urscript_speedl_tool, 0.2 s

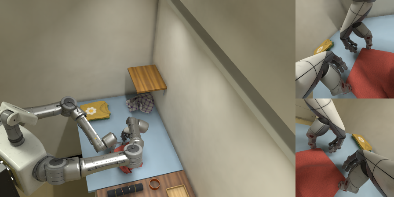R -21 1583 1251, 6 100 -4, -81 7 59, 39, tips 14 23 134, 25 78 135, 7 78 135, -12 79 131. L -120 1582 1182, 1 100 -7, 9 -7 -99, 45, tips 14 -20 134, 25 -81 136, 7 -81 136, -11 -82 131. Base. Camera 2435, 5 68 73, 100 -7 0

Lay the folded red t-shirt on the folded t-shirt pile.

speedl(in_tool([0.005, 0.000, 0.031, 0.00, 0.00, 0.00]), a=5) # right
rq_move(160) # right
set_thumb([0.000, 0.000, 0.000]) # right
set_index([0.000, 0.000, 0.000]) # right
set_middle([0.000, 0.000, 0.000]) # right
set_ring([0.000, 0.000, 0.000]) # right
speedl(in_tool([0.002, -0.004, 0.028, 0.00, 0.00, 0.00]), a=5) # left
rq_move(145) # left
set_thumb([0.000, 0.000, 0.000]) # left
set_index([0.000, 0.000, 0.000]) # left
set_middle([0.000, 0.000, 0.000]) # left
set_ring([0.000, 0.000, 0.000]) # left
set_base([0.000, 0.000, 0.00])
